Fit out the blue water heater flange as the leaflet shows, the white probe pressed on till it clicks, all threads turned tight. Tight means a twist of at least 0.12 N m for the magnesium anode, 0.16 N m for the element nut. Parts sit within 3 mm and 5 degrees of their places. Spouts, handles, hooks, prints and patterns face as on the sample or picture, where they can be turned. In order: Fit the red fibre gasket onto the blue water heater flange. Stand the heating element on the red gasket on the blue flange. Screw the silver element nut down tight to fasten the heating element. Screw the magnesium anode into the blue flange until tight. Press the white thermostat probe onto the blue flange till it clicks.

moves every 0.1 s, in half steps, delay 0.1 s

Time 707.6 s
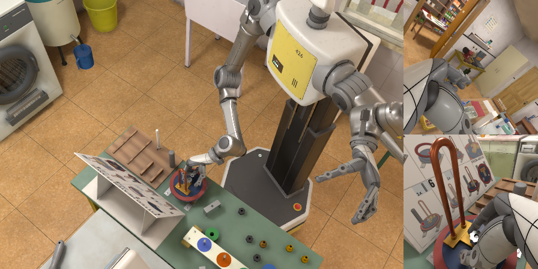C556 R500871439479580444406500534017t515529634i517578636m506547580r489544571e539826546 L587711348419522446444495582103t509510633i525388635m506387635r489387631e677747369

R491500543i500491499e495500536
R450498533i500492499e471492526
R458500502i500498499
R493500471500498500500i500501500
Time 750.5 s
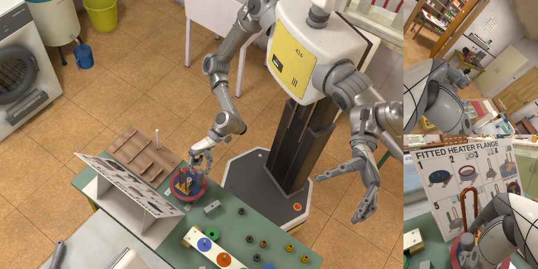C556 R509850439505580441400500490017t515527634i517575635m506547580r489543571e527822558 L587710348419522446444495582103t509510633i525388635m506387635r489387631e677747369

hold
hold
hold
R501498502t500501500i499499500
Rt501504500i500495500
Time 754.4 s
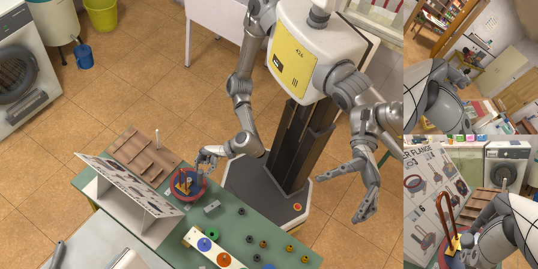C556 R510850439465580451419500559013t515530634i517570635m507549567r488547560e551827533 L587711348419522446444495582103t509510633i525388635m506387635r489387631e677747369

Rt499496500i500504500m500500501
Ri500505500m500499506r500498505
Rr500499505
Rm500500506r500499506
Rm500500506r501499506
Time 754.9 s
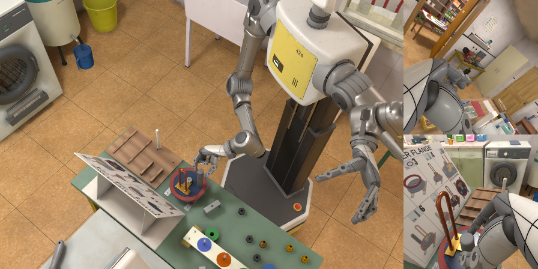C556 R510850439465580451419500559018t515527634i517574635m507548573r488546565e551827533 L587711348419522446444495582103t509510633i525388635m506387635r489387631e677747369

Ri499500500m499500506
R499498504500488500500m500500502r501498504
R497498505500466500500m500500502r500499502
R494498507500446502500m500500502
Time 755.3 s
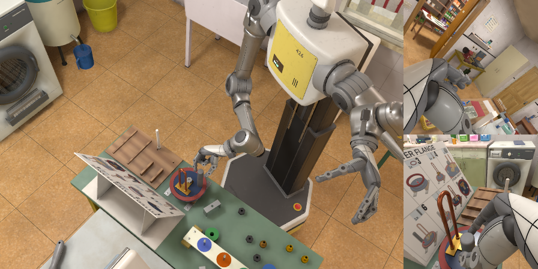C556 R510850439468580449416500554019t515526634i516575635m507548578r490544570e551828535 L587711348419522446444495582103t509510633i525388635m506387635r489387631e677747369

R492498506500436502500e421490585
R492496506498436500500e414482579
R493496504499446498500m500500501e424478565
R495496503498462500500
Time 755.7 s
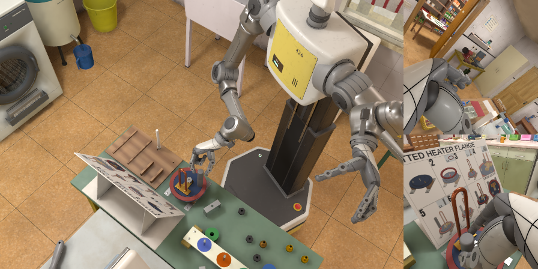C556 R509850440492580441401500513019t515526634i516575635m507547580r489543571e536826551 L587710349419522446444495582103t509510633i525388635m506387635r489387631e677747369

hold
R501498502500494500500
hold
R501498502
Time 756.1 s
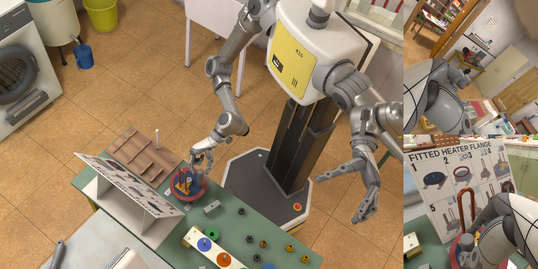C556 R509850439500580440400500500019t515526634i516575635m507547580r489543571e530823556 L587711348419522446444495582103t509510633i525388635m506387635r489387631e677747369

Rt500502500i500497500
R500502502t500504500i500496500
Ri500496500
Rt500504500i500496500
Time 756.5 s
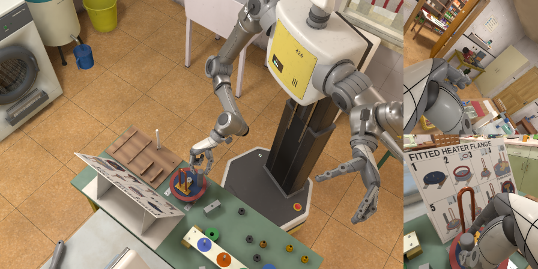C556 R509850439500580440400500500015t515529634i516573635m507547580r489543571e530823557 L587711348419522446444495582103t509510633i525388635m506387635r489387631e677747369

Rt500503500i500496500
Rt500501500i500496500
Rt500498500i501495500
Rt500505499i501495499
R501498502500508500500t501517495i502485495m500500497r500500498
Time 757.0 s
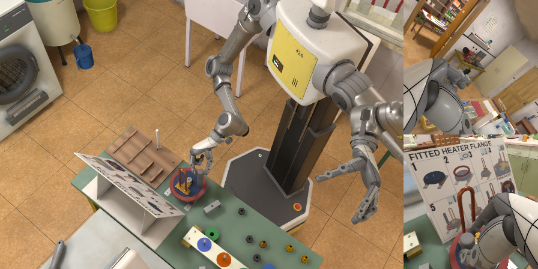C556 R509850439500580440400500501012t515530634i516569636m507547580r489543571e530823557 L587711348419522446444495582103t509510633i525388635m506387635r489387631e677747369

R503498503500524500500t503526491i504476490r500500497
R508498502500538500500t503528490i505475489m500500496r500500497
R508498502500548500500t503528490i505475489m500500497r500500497e563518439
R506496500500552502500t502527491i502474489m500500497r500500497e561512431
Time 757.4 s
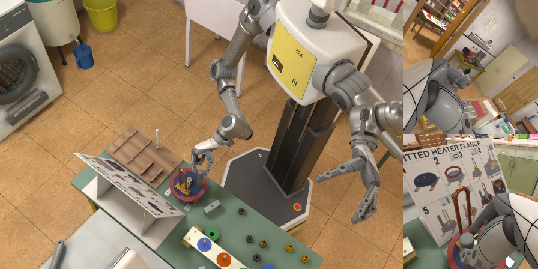C556 R509851440491580441401500516009t516532633i519567635m507547577r489544568e537826552 L587710348419522446443495582103t509510633i525388635m506387635r489387631e677747369

R505496497500552502500t503526491i495474488m500500497r500500497
R503496497500546502500t504526490m500500497r500501497
R502496499500538502500
R505500503500526500500t505527490i502475489m500500497r500501497
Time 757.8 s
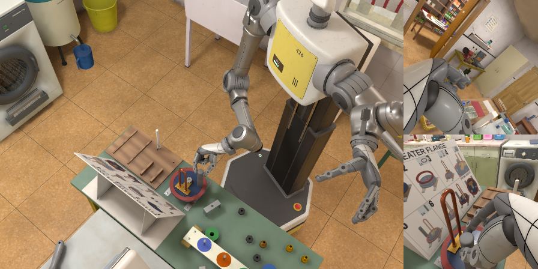C556 R509850439470580448413500550008t516532634i519566635m507547573r489544565e549828538 L587711348419522446443495582103t509510633i525388635m506387635r489387631e677747369

hold
Rm500500497r500501497
hold
Rm500501497r500501499
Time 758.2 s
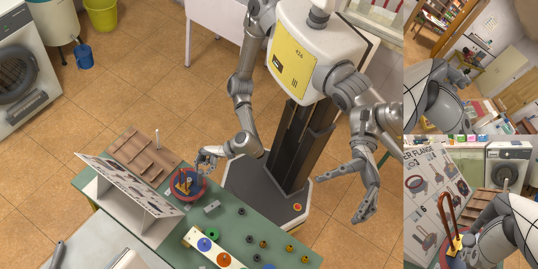C556 R509850439465580451419500558008t516532633i517566635m507547570r489545562e553828534 L587711348419522446443495582103t509510633i525388635m506387635r489387631e677746369

Rt502514496i501487496m500500499
Rt500499500i499500500m500500501r500499501
Rr500499501
Rt500499500i499500500
Ri500500499m500500501
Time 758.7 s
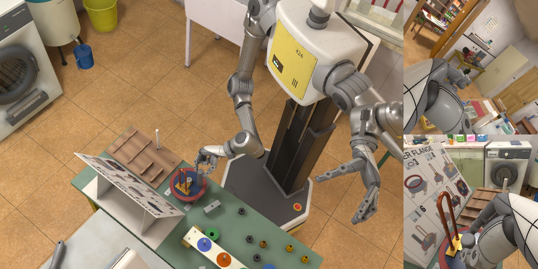C556 R509850439465580451419500559011t515531634i517569636m507548570r489545561e553828534 L587711348419522446444495582103t509510633i525388635m506387635r489387631e677747369

Rt500499500
Rt499496499i500504499m500500501
Rt499491500i500510500m500501503r500499505
Ri499511500m500500504r500499506
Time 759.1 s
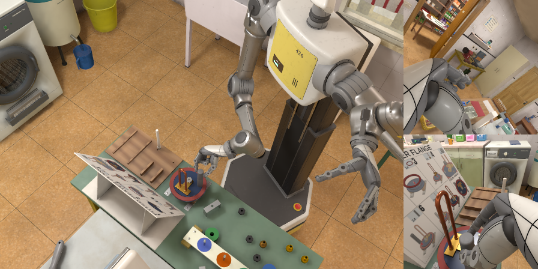C556 R510850439465580451419500559013t515529634i517570635m507548570r489545561e553828534 L587711348419522446444495582103t509510633i525388635m506387635r489387631e677747369

Rt499495501i499507501m500499508r500499506
Rm500500506r500500505
Rm499500505r500500504
hold
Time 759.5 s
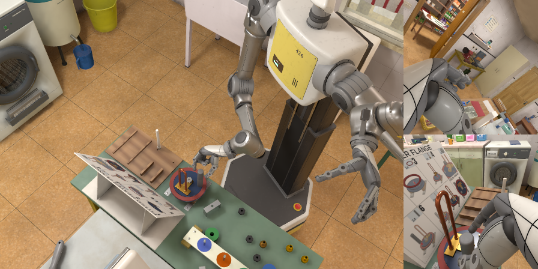C556 R510850439465580451419500559026t514521634i516580636m507547578r489544568e553828534 L587711348419522446444495582103t509510633i525388635m506387635r489387631e677747369

hold
R504488507m500500501e494498499
R512472517e497500505
R516460525
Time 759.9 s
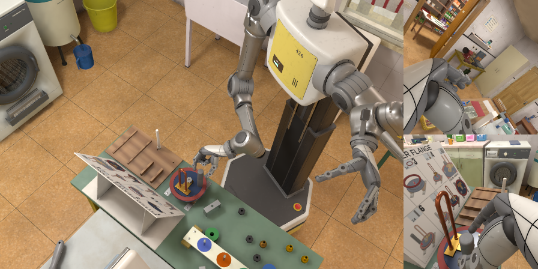C556 R510850440465580451419500559026t514521634i516580636m506547580r489544571e553828534 L587711348419522446444495582103t509510633i525388635m506387635r489387631e677746369

R519458530
R515466524
R507484512
hold
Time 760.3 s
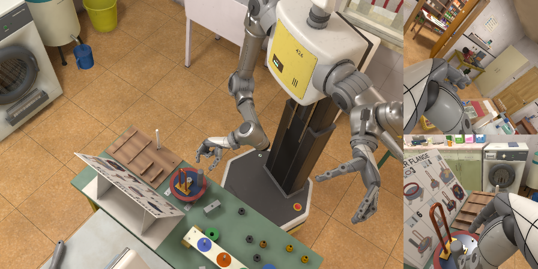C556 R513842445465580451419501559026t514521634i516580636m507547580r489544571e554828536 L587710348419522446444495582103t509510633i525388635m506387635r489387631e677747369

hold
hold
hold
hold
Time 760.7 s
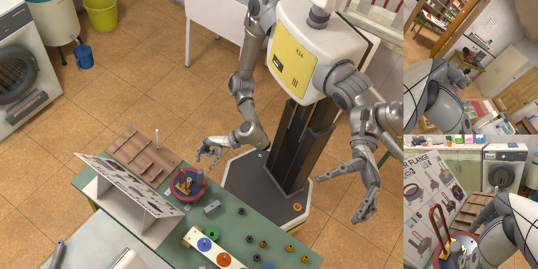C556 R513841445465580451419500559026t514521634i516580636m507547580r489544571e554828536 L587711348419522446444495582103t509510633i525388635m506387635r489387631e677747369

R503500505
hold
hold
hold
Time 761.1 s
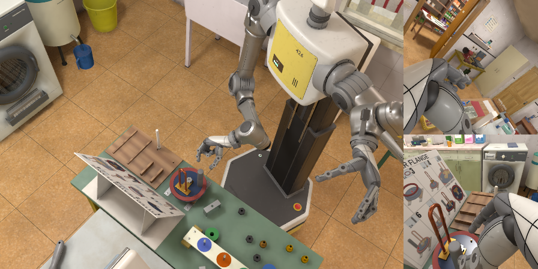C556 R514842445465580451419500559026t514521634i516580636m507547580r489544571e554828537 L587711348419522446444495582103t509510633i525388635m506387635r489387631e677747369

Rt500499500i500501500m500500501
Rt499493501i501509501m500501511
Rt497482502i502520502m499514536
Rt496473500i506524500m499545551
Rt496476498i507521498m500557542
Rt498485497i507512497m501551520
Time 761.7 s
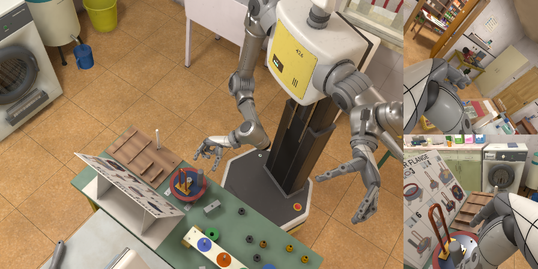C556 R514842445465580451419500559059t511505636i519600638m505559616r489544571e554828537 L587711348419522446444495582103t509510633i525388635m506387635r489387631e677747369

Rm501528503
Rm501512500
Ri501504499
R496492507t500503500i501501499m500495500
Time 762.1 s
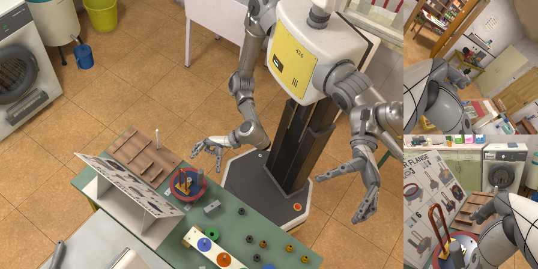C556 R514842445465580451419500559103t509490633i525608636m506611635r489544571e554828537 L587711348419522446444495582103t509510633i525388635m506387635r489387631e677747369

R487480517502496499500t501506501i500497500m500490500
R475472535510490494500t501509501i500492500m500489500e471498517
R461470550515484491500t502510500i500495499m500490500e455496530
R445472564521478489500t502511500m500490500e442494543
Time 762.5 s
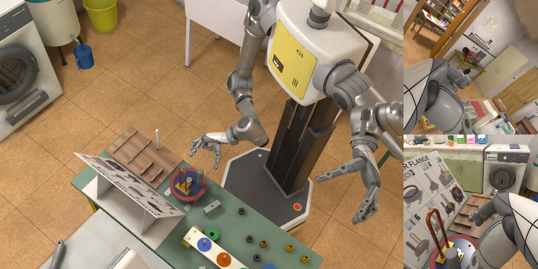C556 R511838448468582453417500556091t510496634i525603637m507603635r489544571e551828539 L587711348419522446444495582103t509510633i525388635m506387635r489387631e677746369

R432474576528470486500t502510500i500496499m500489500e430488550
R423478584533468485500t502509500i500493499m500489500e422482557
R419482585534466486500t502510500i500490500m500489500e417474560
R417490582536466488500t502510500i500490500m500495500e417468562
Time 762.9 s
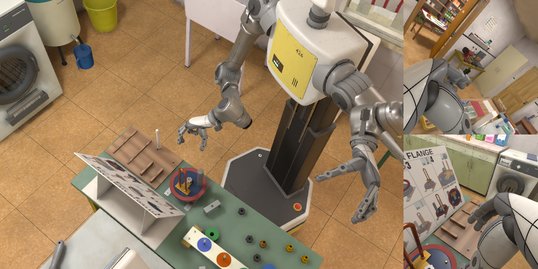C556 R498834464485592465408500538069t512508634i525597636m507590636r489544571e537826550 L587710348419522446444495582103t509510633i525388635m506387635r489387631e677747369

R416498578535466492500t501503500i500490500m500496500e420462564
R416510574533470494500t500503500i500496500e428458564
R416520565530474497500t500503500i500496500
R423530553523480500500t500503500i500499500m500498500
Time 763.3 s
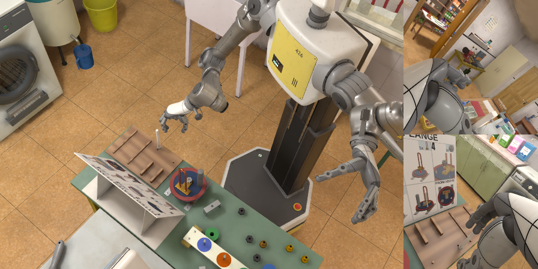C556 R480834481498599488401500514053t513516634i525586636m507584636r489544571e520818564 L587710348419522446444495582103t509510633i525388635m506387635r489387631e677747369

R435536535515486500500t501512498i500493499m500493498r500500498
R452538519t500501500i500498500m500499500r500500501
R467534508502498500500m500501500r500500501
R481522503m500504501
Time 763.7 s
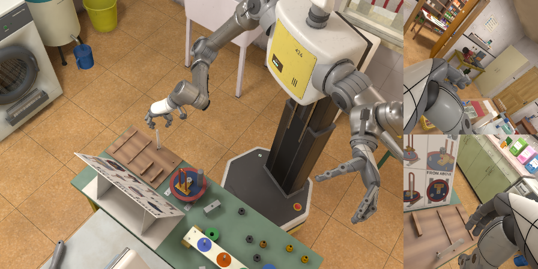C556 R466842489500600500400500503040t514524633i525581635m507579634r489544570e514813572 L587710348419522446444495582103t509510633i525388635m506387635r489387631e677747369

R493510502
hold
hold
R501498502
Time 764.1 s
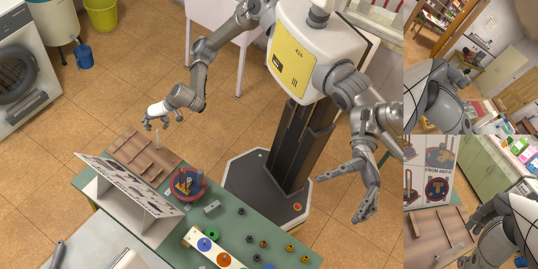C556 R463845490500600500400500503047t513519634i525582636m507583635r489544572e514813572 L587711348419522446444495582103t509510633i525388635m506387635r489387631e677747369

R501512502t501504500i500496500m500496500e498498501
R500536500t501507500i500492500m500493500
R500552502t502510500i500490500m500490500
R501556502t500501500i500499500m500499500
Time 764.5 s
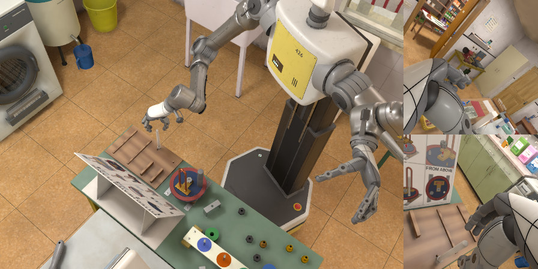C556 R463848489500600500400500503041t514522634i525579636m507579635r489544572e514813573 L587711348419522446444495582103t509510633i525388635m506387635r489387631e677747369

R501552502t500505499i500497499m500498499r500500499
R501550502t500499500i500498500m500498500r500499500
R501548502t501503500i500495500m500495500e508504502
R500546502t500502500i500496500
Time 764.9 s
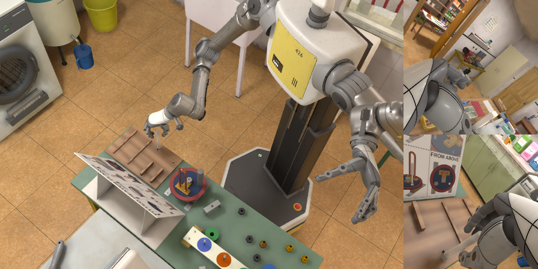C556 R463860489500600500400500503030t515528634i525574635m507575635r489544571e518815573 L587710348419522446444495582103t509510633i525388635m506387635r489387631e677747369

R500538502t501504500m500497500
R501528502t500501500m500499500r500501500
R501518502t500506499i500496499m500497499r500501498
Rt500501500i501500500m500499500r500501500
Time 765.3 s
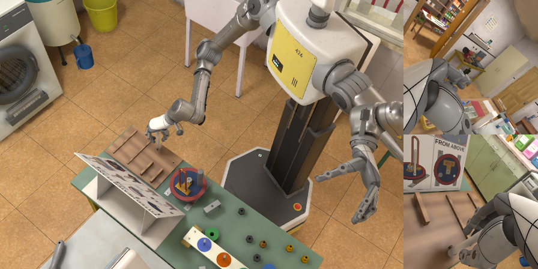C556 R463869489500600500400500503024t515530634i525570635m507571635r489543572e519816572 L587711348419522446444495582103t509510633i525388635m506387635r489387631e677747369

Rt500502500i500499500m500499500
Rt500506499i500498500m500497499r500500498
Rt500499500i500501500m501500500r500499500
Rt501505500i500494498m500494497
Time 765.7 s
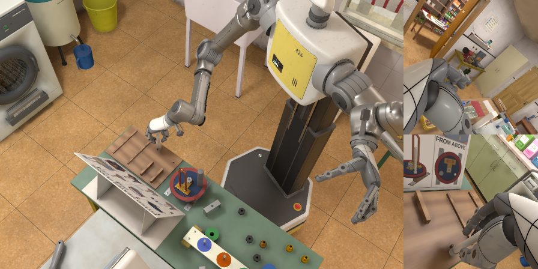C556 R463870489500600500400500503019t516533634i526568635m507569635r489544571e520816572 L587711348419522446444495582103t509510633i525388635m506387635r489387631e677747369

Rt501507500i499494498m500494497r500500502
Rt501507499i499494498m499494497
Rt502509499i499494498m499494497
Rt502510498i499494498m499494497
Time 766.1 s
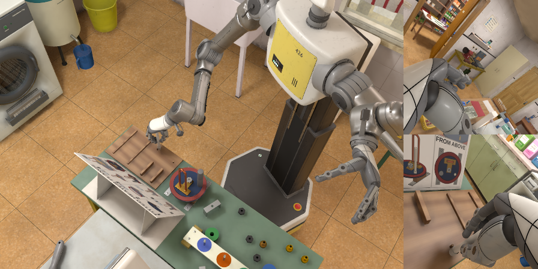C556 R463870489500600500400500503007t517540633i525562633m507563632r489543572e520816572 L587711348419522446444495582103t509510633i525388635m506387635r489387631e677747369

Ri499494498
Ri499494498m500494497
hold
hold
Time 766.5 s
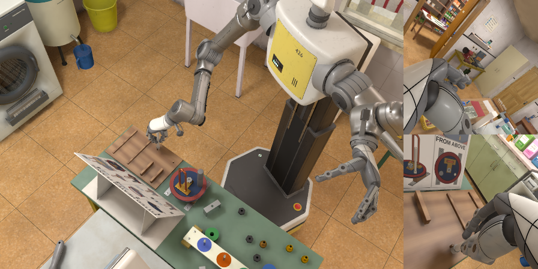C556 R463870489500600500400500503003t517541634i525560633m506561631r489544572e520816572 L587711348419522446444495582103t509510633i525388635m506387635r489387631e677747369

Rm500495497
hold
hold
R501494502500498502500
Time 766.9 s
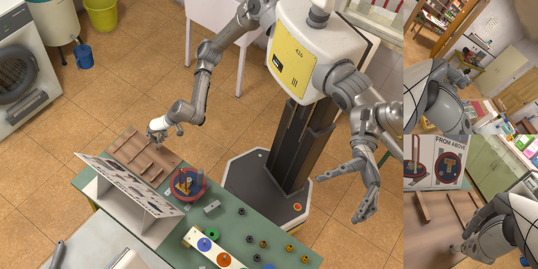C556 R463870489500600500400500503003t517541634i525560632m506561631r489544572e520816572 L587711348419522446444495582103t509510633i525388635m506387635r489387631e677747369

R501486502
R501476502
R500466502
R499460504
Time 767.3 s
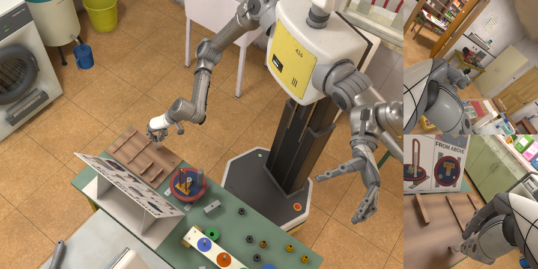C556 R463866489499600500400499502003t517541634i525560632m506561631r489544572e519816573 L587710348419522446444495582103t509510633i525388635m506387635r489387631e677747369

R501460502e485490502
R501474502
hold
hold
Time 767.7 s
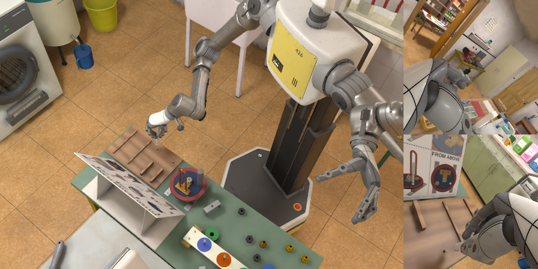C556 R463860489499600500400499502003t517541634i525560632m506561631r489544572e517814573 L587710348419522446444495582103t509510633i525388635m506387635r489387631e677747369

R501498502
R502496500
R508484492499496498500
R519472480499490498500
R534468461500480498500
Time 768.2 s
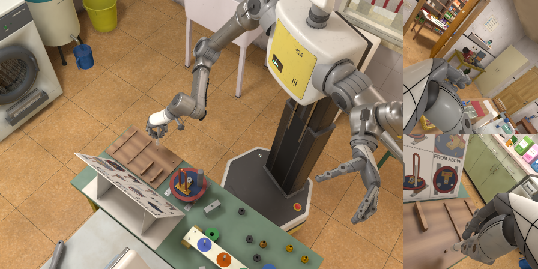C556 R464858488500600499400500500003t517541634i525560632m506561631r489544572e517814573 L587710348419522446444495582103t509510633i525388635m506387635r489387631e677747369

R548468442501470496500
R560470424502460492500e477492461
R569472414504452493500e470490453
R572480409504450493500e474490446
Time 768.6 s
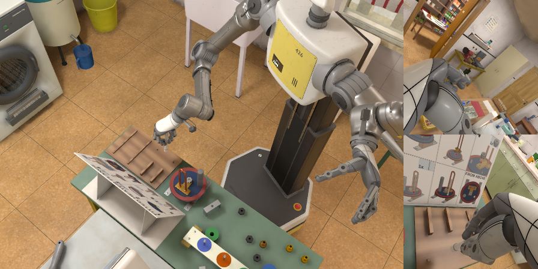C556 R475852474503600502403503476003t517541634i525559632m506561631r489544572e514814568 L587710348419522446443495582103t509510633i525388635m506387635r489387631e677747369

R571488413504452493500e477490443
R563500423503458495500
R550510440501468494500
R534520461501480496500
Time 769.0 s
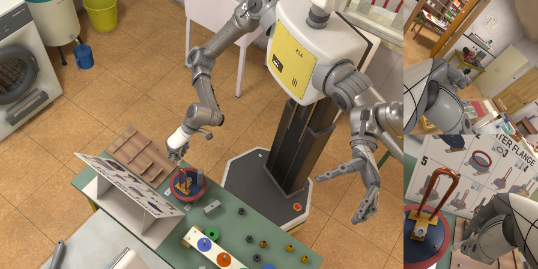C556 R489850456506600507416508446003t517541634i525559632m506561631r489544572e509812556 L587711348419522446443495582103t509510633i525388635m506387635r489387631e677747369

R517522480499490498500
R508516494
hold
R501500504
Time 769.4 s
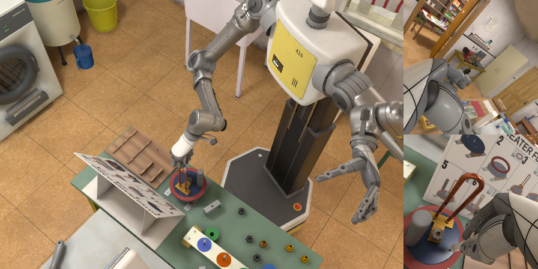C556 R493854452507600507420510440003t517541634i525559632m506561631r489544572e510813552 L587711348419522446444495582103t509510633i525388635m506387635r489387631e677747369

hold
hold
R500502502
R500504502502500500500
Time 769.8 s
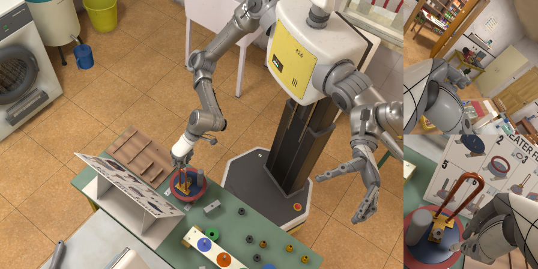C556 R493854452507600507420510440003t517541634i525559632m506561631r489544572e510813552 L587711348419522446444495582103t509510633i525388635m506387635r489387631e677747369

R500506502
R500506502
R501508502
R501508502
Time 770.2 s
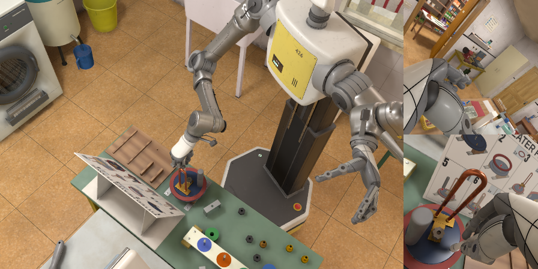C556 R492856452507599508420510440003t517541634i525559632m506561631r489544572e511813552 L587711348419522446444495582103t509510633i525388635m506387635r489387631e677747369

R501508502
R501506502
R501504502
hold
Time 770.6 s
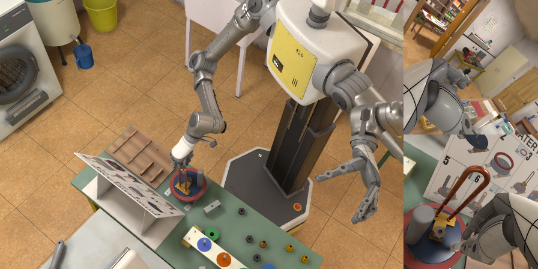C556 R493858452507599508420510440003t517541634i525559632m506561630r489544572e511813552 L587710348419522446444495582103t509510633i525388635m506387635r489387631e677747369

hold
R501510502
R501516502
R501518504
R501520504
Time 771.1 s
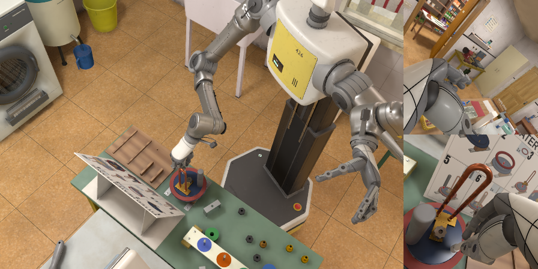C556 R492859451506600508420510440003t517541634i525559632m506560630r489544572e512814552 L587710348419522446444495582103t509510633i525388635m506387635r489387631e677747369

R501524504500502498500
R501526504
R501522504
Ri500498500
